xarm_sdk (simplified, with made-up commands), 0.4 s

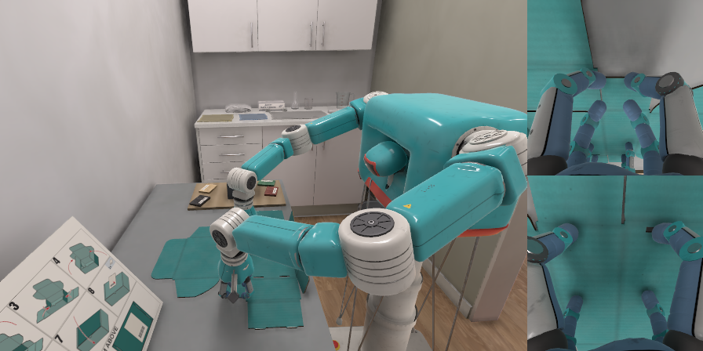R 525 -24 814, -1 0 -100, -74 68 1, 90, tips 0 -52 123, 52 0 123, 0 52 123, -63 0 122. L 536 212 835, 0 -20 -98, 69 71 -14, 30, tips 0 21 123, 21 0 123, 0 -22 123, -21 0 123. Base. Camera 476 745 1374, -2 -92 -40, -100 2 -1
right.set_servo_cartesian([525.4, -24.2, 814.4, 179.6, -0.4, -132.5])
right.set_gripper_position(610)
right.move_thumb(0.0, -51.8, 123.1)
right.move_index(51.8, 0.0, 122.9)
right.move_middle(0.0, 52.1, 122.9)
right.move_ring(-63.0, 0.0, 122.4)
left.set_servo_cartesian([536.1, 211.6, 834.9, -171.6, 8.3, 136.7])
left.set_gripper_position(202)
left.move_thumb(0.0, 21.2, 123.0)
left.move_index(21.0, 0.0, 123.1)
left.move_middle(0.0, -22.2, 123.1)
left.move_ring(-21.1, 0.0, 123.1)
base.move(0.0, 0.0, 0.0)

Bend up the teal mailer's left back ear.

right.set_servo_cartesian([525.1, -25.4, 803.2, 179.7, -0.2, -132.5])
right.set_gripper_position(606)
right.move_thumb(0.0, -51.4, 123.4)
right.move_index(50.4, 0.0, 124.5)
right.move_middle(0.0, 52.2, 123.6)
right.move_ring(-50.2, 0.0, 123.4)
left.set_servo_cartesian([545.8, 211.5, 811.5, -170.8, 9.1, 136.8])
left.set_gripper_position(201)
left.move_thumb(0.0, 21.5, 123.1)
left.move_index(21.7, 0.0, 123.5)
left.move_middle(0.0, -22.1, 123.5)
left.move_ring(-21.5, 0.0, 123.6)
